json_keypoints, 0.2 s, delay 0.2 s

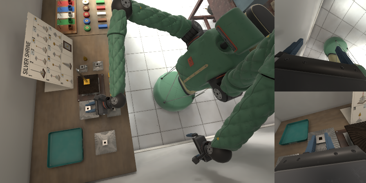R 935 26 123, 86 -20 -47, -22 -97 0, 29. L 440 456 130, 0 0 -100, 0 -100 0, 110. Base. Camera 772 230 880, -19 -25 -95, -92 38 9
{"right": {"points": [832.1, 49.8, 179.1, 940.9, 49.9, 122.8, 930.0, 2.1, 123.0]}, "left": {"points": [439.9, 456.1, 249.9, 439.6, 391.2, 129.8, 439.7, 521.2, 129.9]}, "base": [0.0, 0.0, 0.000]}

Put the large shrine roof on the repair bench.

{"right": {"points": [832.9, 56.4, 103.5, 938.5, 42.6, 47.3, 934.1, 23.1, 47.4]}, "left": {"points": [440.0, 456.0, 249.9, 439.7, 391.2, 129.8, 439.8, 521.2, 130.0]}, "base": [-0.1, 0.0, 0.000]}
